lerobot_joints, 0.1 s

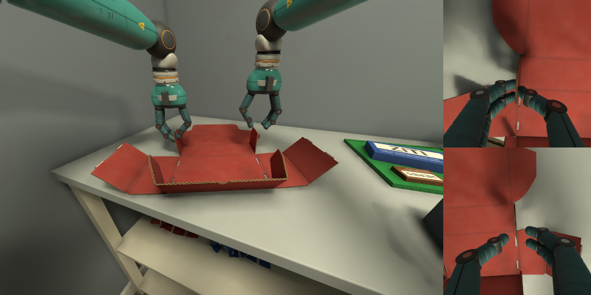R joints 99 30 -92 48 -78 74 -57, 628 -109 923, 10 0 -100, 6 -100 1, 27, tips 0 -22 145, 12 21 147, -12 22 147. L joints 95 33 -92 51 -79 73 -50, 614 140 887, 5 0 -100, 7 -100 0, 0, tips 0 7 144, 12 -7 146, -12 -6 146. Torso joints 482. Base. Head 0 28. Camera 199 1 1065, 88 0 -47, 0 -100 0
{"right_j1.pos": 98.7, "right_j2.pos": 29.5, "right_j3.pos": -92.3, "right_j4.pos": 47.7, "right_j5.pos": -77.9, "right_j6.pos": 74.1, "right_j7.pos": -56.5, "right_grip.pos": 21, "right_thumb_x.pos": 0.0, "right_thumb_y.pos": -22.5, "right_thumb_z.pos": 145.5, "right_index_x.pos": 11.5, "right_index_y.pos": 21.3, "right_index_z.pos": 146.8, "right_middle_x.pos": -11.5, "right_middle_y.pos": 21.8, "right_middle_z.pos": 147.2, "left_j1.pos": 94.5, "left_j2.pos": 32.9, "left_j3.pos": -91.7, "left_j4.pos": 51.0, "left_j5.pos": -79.0, "left_j6.pos": 73.2, "left_j7.pos": -49.7, "left_grip.pos": 0, "left_thumb_x.pos": 0.0, "left_thumb_y.pos": 7.0, "left_thumb_z.pos": 144.1, "left_index_x.pos": 11.5, "left_index_y.pos": -6.5, "left_index_z.pos": 145.9, "left_middle_x.pos": -11.5, "left_middle_y.pos": -6.3, "left_middle_z.pos": 145.9, "t1.pos": 481.8, "forward.pos": 0.0, "left.pos": 0.0, "turn_left.pos": 0.0, "pan.pos": 0.1, "tilt.pos": 27.9}

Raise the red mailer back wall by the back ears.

{"right_j1.pos": 97.0, "right_j2.pos": 30.1, "right_j3.pos": -92.9, "right_j4.pos": 50.1, "right_j5.pos": -79.7, "right_j6.pos": 70.4, "right_j7.pos": -54.6, "right_grip.pos": 22, "right_thumb_x.pos": 0.0, "right_thumb_y.pos": -22.4, "right_thumb_z.pos": 145.5, "right_index_x.pos": 11.5, "right_index_y.pos": 20.6, "right_index_z.pos": 147.0, "right_middle_x.pos": -11.5, "right_middle_y.pos": 22.4, "right_middle_z.pos": 147.3, "left_j1.pos": 94.5, "left_j2.pos": 32.9, "left_j3.pos": -91.7, "left_j4.pos": 51.1, "left_j5.pos": -79.0, "left_j6.pos": 73.2, "left_j7.pos": -49.7, "left_grip.pos": 0, "left_thumb_x.pos": 0.0, "left_thumb_y.pos": -21.1, "left_thumb_z.pos": 126.1, "left_index_x.pos": 11.5, "left_index_y.pos": 18.4, "left_index_z.pos": 131.9, "left_middle_x.pos": -11.5, "left_middle_y.pos": 17.2, "left_middle_z.pos": 132.7, "t1.pos": 481.8, "forward.pos": 0.1, "left.pos": 0.0, "turn_left.pos": 0.0, "pan.pos": 0.1, "tilt.pos": 27.9}
